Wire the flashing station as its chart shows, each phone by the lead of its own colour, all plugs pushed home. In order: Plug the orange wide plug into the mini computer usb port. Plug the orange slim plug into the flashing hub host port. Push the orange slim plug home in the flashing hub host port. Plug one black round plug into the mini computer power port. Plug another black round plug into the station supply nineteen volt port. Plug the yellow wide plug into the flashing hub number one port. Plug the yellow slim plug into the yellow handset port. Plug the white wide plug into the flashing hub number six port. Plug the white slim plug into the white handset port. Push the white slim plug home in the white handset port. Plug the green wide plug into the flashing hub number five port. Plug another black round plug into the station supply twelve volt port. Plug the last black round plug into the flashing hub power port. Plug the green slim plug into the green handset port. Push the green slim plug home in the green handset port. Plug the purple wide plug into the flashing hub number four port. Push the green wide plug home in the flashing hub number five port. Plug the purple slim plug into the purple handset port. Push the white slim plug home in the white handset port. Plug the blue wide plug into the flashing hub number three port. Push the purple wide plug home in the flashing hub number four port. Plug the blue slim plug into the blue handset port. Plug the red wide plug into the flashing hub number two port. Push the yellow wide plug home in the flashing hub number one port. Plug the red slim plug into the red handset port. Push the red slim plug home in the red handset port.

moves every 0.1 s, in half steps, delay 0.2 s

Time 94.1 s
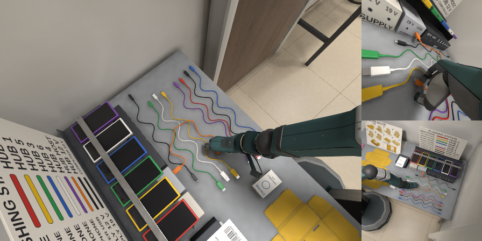C571 R524681277500600502404499526002t517534606i519558607m507544566e589549260

R501502513469546515500m500500501
R501502513471544518500
R501502515473544522500
R504502516473542526500t501502500m500500501
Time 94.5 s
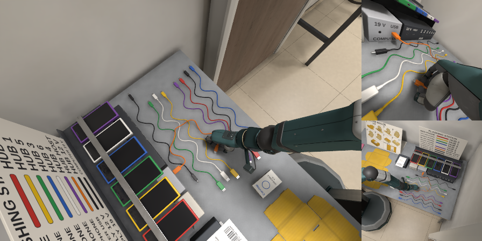C571 R523681278490598485415500553002t517534606i518558608m507544566e590550262

R504502516474540528500
R504504516473538531500
R506506515475536534500
R507506517476534539500
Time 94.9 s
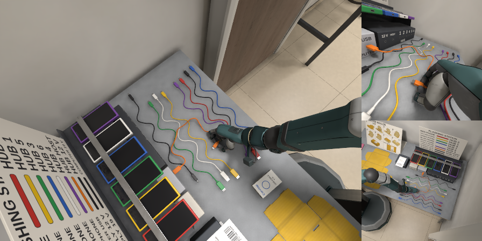C571 R522681281464589472437499578002t518534606i518558608m507544567e590553265

R507506517476532540500
R507506517478528544500t499503499i500497499m500500499
R509506516480524543500
R508506510487514530500
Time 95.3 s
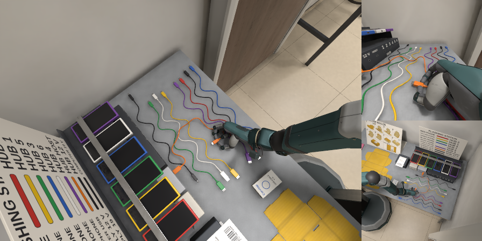C571 R522681284439573470455500589002t518534607i518558608m507544567e591560267

hold
hold
hold
hold
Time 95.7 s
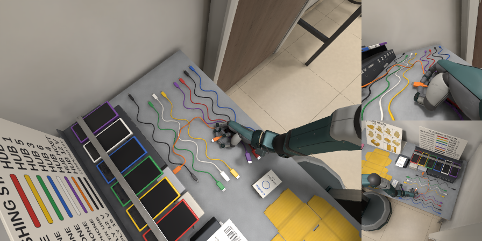C571 R522680286422556472465499594001t517534607i518558608m506543566e591567268

Rt501508496i501493496
Rt502514492i503487492
Rt503520489i504483489m500501500
Rm500501499
Rt502520488m500501498
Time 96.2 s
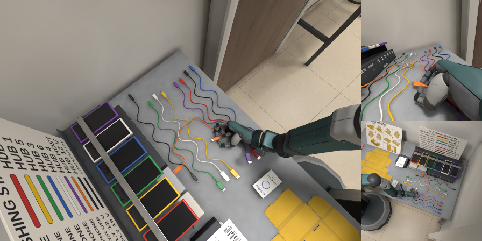C571 R522680286422556472465499594001t518534606i518557608m506543566e591567268

Ri504482488
R504504498m501501499
R504484498m501501499
R501462497
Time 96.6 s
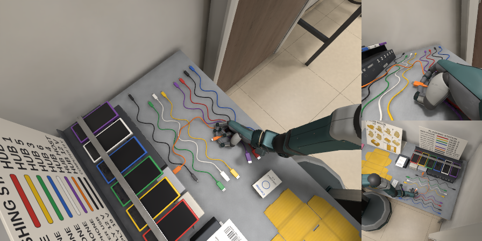C571 R522680286422556472465499594001t518535607i518557608m506544564e591567268

R493440499t502518489i504483489
R483432498501498497500t501514492i503487492m500500499
R466420496502496495500t500509495i502491495m500500498
R448412497502492492500m500500499
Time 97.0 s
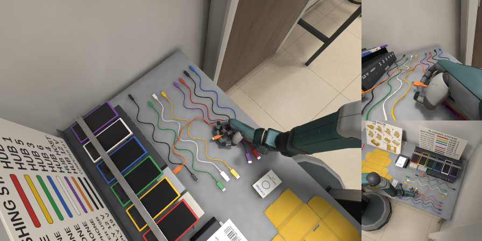C571 R523673286422556472466500594001t518535607i518557608m507545563e591560268

R426426497505490488500
R407450496507488484500m500500501
R397460495506486483500t501510494i502490494
R404458496506488483500t501512493i502488493
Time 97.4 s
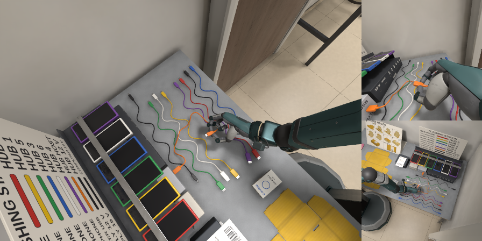C571 R513658286427561469461500592001t518535607i519557608m507545562e592546266

R439468497504492491500t502514492i502487492
R477484499t502516491i501485491
R498498501t502517489i502483489
R501500502500500500500t501514492i502487492
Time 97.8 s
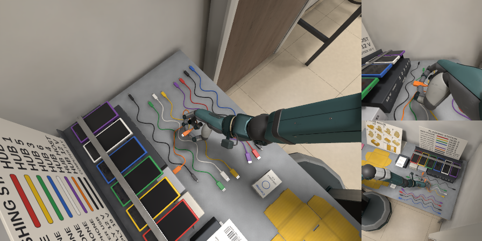C571 R495650284436569466454501589001t518535607i520557608m507545562e591544262

Rt501510495i502491495m500500499
Rt501509495i501491495
B501500499
Rm500500501 B509500490
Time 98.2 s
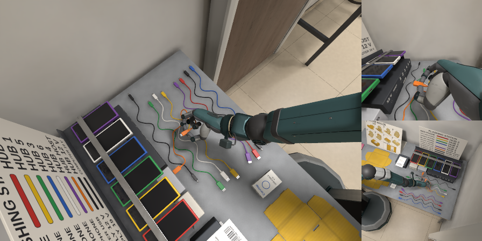C571 R494650284436569466454501589001t518535607i521557608m507545562e591544262

B521500477
R498502505 B528499467
B524499470
hold
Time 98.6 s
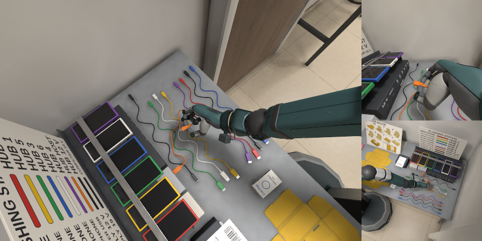C571 R494650288436569467455500589001t518535607i518557608m507545562e589544267

R504494491
hold
hold
hold
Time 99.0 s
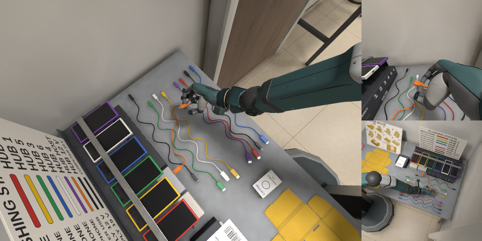C571 R494650306434569471461501592001t518535607i518557608m506545563e588544277

hold
hold
hold
R477518471500494500500
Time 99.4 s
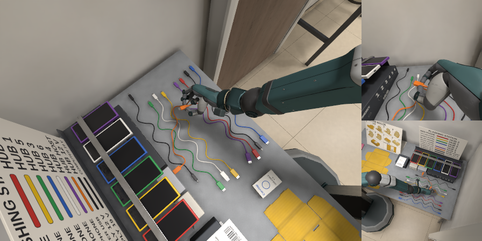C571 R493650306434569471461501592001t518535607i518557608m506545563e588544276

R456532440500488500500
R443534417501484497500
R443526417502484499500t501511494i502489494
R452542428500486500500t502513493i503488493
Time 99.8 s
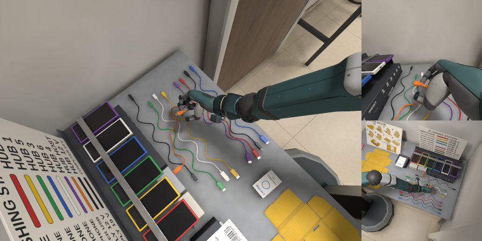C571 R489653300435569468457501590001t518535607i518557608m506545563e586548273

R461564446500490500500t502515492i503486492
R469568460500492500500t502517490i503484490
R476556470500494500500t502519489i499483488
R482538476500496500500t503519488i503482488
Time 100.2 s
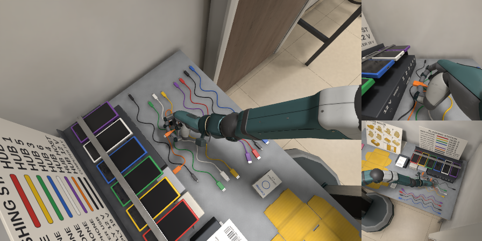C571 R479662285439570463448501586001t519535607i523557608m506545563e583560266

R486526483
R483518486500498500500t502516491i503485491m500500499
R483516486501498502500t500512494i502489494
R490510490501498502500t500510495i502491495
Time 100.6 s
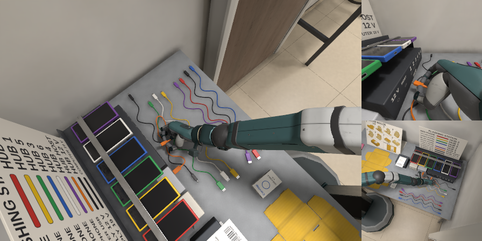C571 R475671280441570461446501584001t519535607i518557608m506545563e583573263

hold
hold
hold
hold
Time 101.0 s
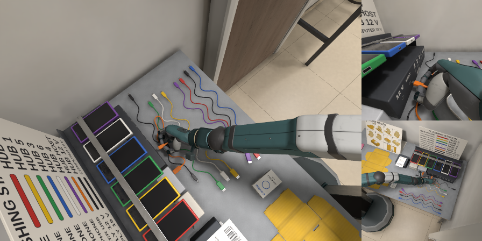C571 R472674278441570460444501583001t518535607i518557608m507545562e583578262

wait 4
R501500502
hold
hold
hold
R499498503507494492500
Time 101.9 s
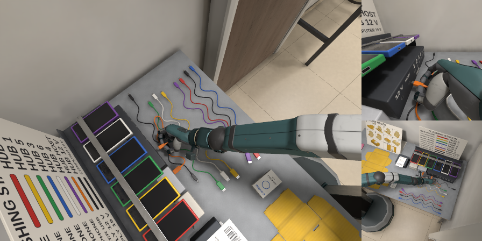C571 R472674278441570460445501583001t518535607i519557608m507545562e583578262

R497498504513488486500
R497496504516486484500i501490494m500500501
R499498503516486484500i501491495
R499496503510490490500
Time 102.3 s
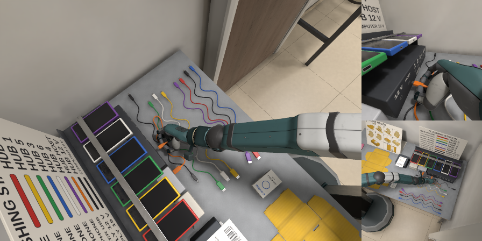C571 R472674278447576462440499580001t518535607i519557608m507545562e583577262

R501498502504496495500
hold
R500500500
hold
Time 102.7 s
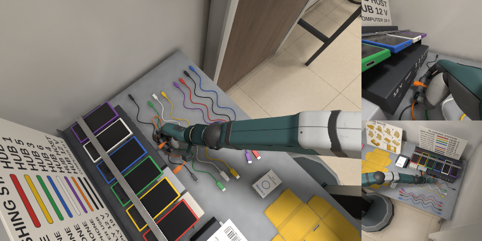C571 R473674279454581464436498577001t518535607i518557608m506545563e583577263

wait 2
R498502496496502500500
R494502494492506502500
R493502492492506502500
R494500494495504503500
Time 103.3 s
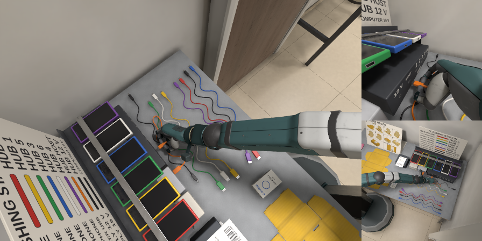C571 R472674279454581463436499577001t518535607i518557608m506545563e583577263

R495500496496502502500
R495500496
hold
R495498496t501511494i502490494
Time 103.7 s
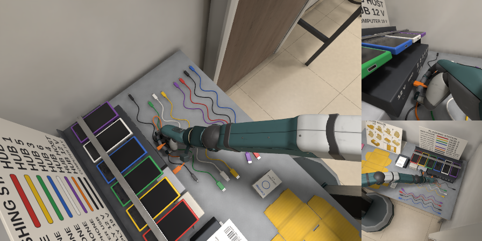C571 R471674277452578461439502579001t518535607i518557608m506545563e583579262

Rt501513493i502488493
R498500496t502514492i503487492
R499500498t502516491i503485491
Rt502518489i504483489
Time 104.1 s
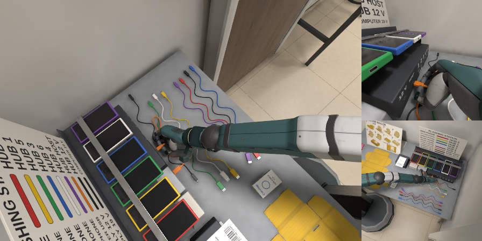C571 R471674277452578461439502579001t518535607i518557608m506545563e583580262

Rt502520488i504482488
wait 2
R497500495
R494500494
R494500494500498500500
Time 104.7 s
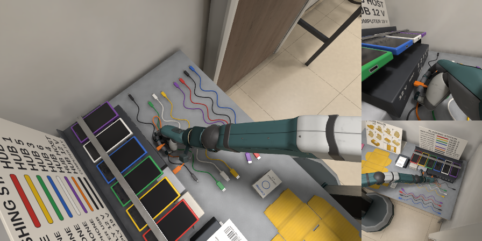C571 R471674277452578461439502579001t518535607i518557608m506545563e583580262

R494498494
hold
hold
hold
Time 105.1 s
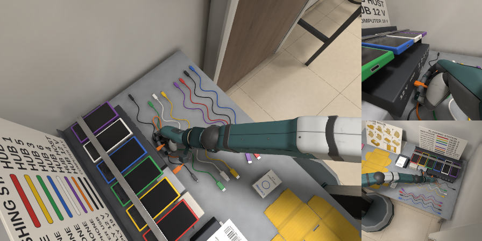C571 R470674276452578461439502579001t517535607i518558608m506545563e584580261

hold
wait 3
R493498492
R491498491
R491498491
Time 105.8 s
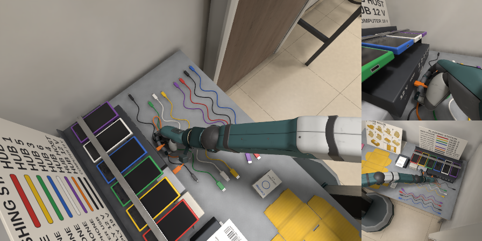C571 R470674276452578461439502579001t517535607i518558608m506545563e584580261

R491498491
hold
hold
hold
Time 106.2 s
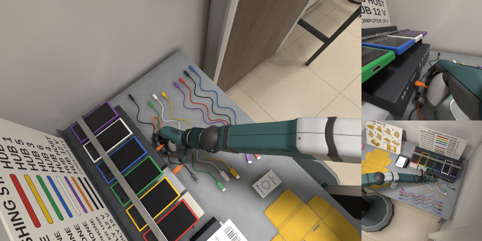C571 R470674276452578460439502579001t515536606i518558608m506545563e584582261

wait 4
R492496490
R489496488502496499500
R487496484
R485496485
R486496487
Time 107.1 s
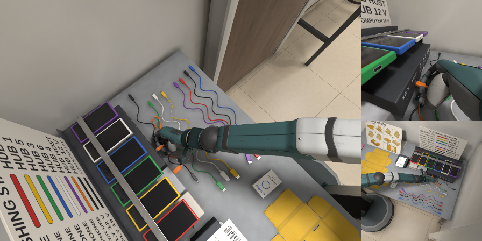C571 R470674275452578460438502579001t514536606i518558609m506545563e584582261

R488494486
R489494488501498502500
hold
hold
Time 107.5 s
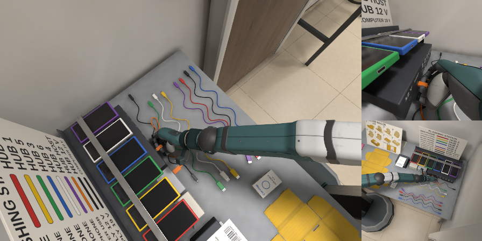C571 R468674274453578460438502578000t514537605i518558609m506545563e584585260

hold
hold
R497496495
hold
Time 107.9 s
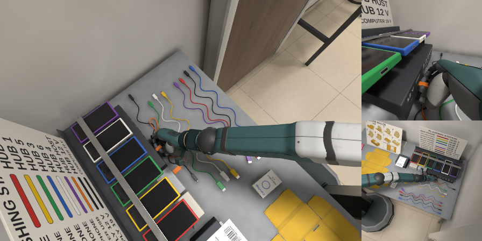C571 R468674274452578460438502578000t514537605i518559609m506545563e585585260

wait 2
R498498496
R501498497
hold
R502498499
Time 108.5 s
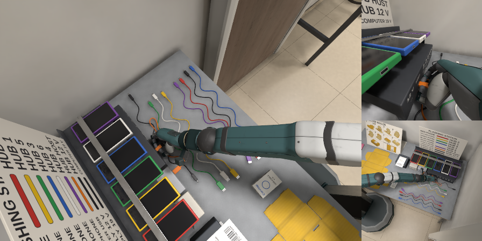C571 R468674274452578460438502578000t514537605i518558609m506545563e585585260

hold
Rt505517490
R500498500500500500500t504512493i503486490m500499502
Rt503502498i501496496m500498507
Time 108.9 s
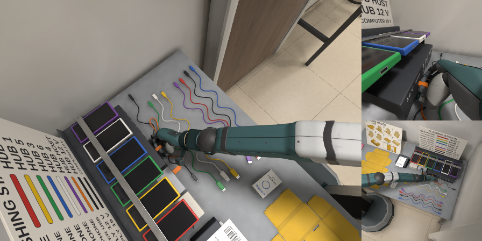C571 R468674274452578460438502578000t515537606i518558609m506545563e584584260

Rt503495501i500503498m500498509
Rt502494502i499504499m500500510
Ri499504500m500501508
Rt501497500i499503500
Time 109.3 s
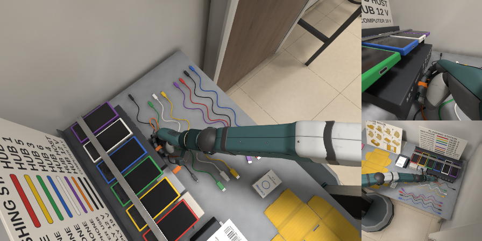C571 R468674274452578460438502578001t516535606i519559608m507543568e584585260

Rt500500499i499501500m499500504
Rm499500502
Ri500499500
hold
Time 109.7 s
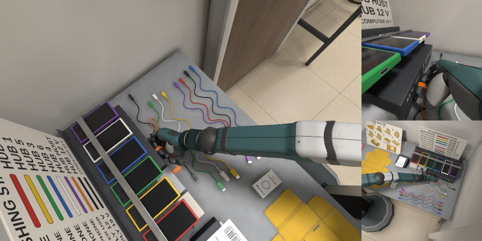C571 R468674274452578460438502578007t518531606i518563607m506543576e584584260

R499500498
Rm500501500
R502498499m500500499
R502490499
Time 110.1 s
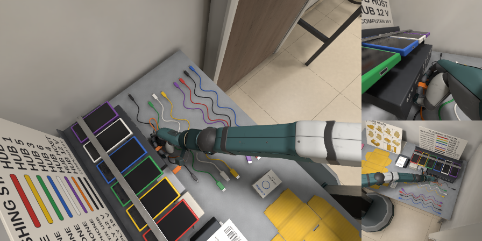C571 R468674274452578460438502578006t518532606i518563608m506543576e584584260

R504478503m500500499
R508468507
R513462511500502500500
R517456514
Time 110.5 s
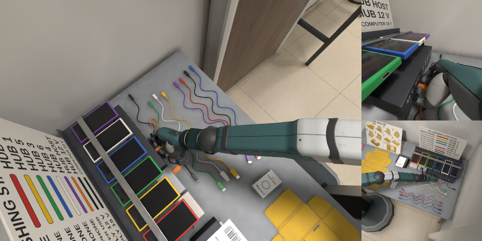C571 R468671274452578460438502578006t518532606i518563608m506544575e583581260

R520454516500504500500
R529456523500504500500
R533462527500504500500
R538470532499506498500
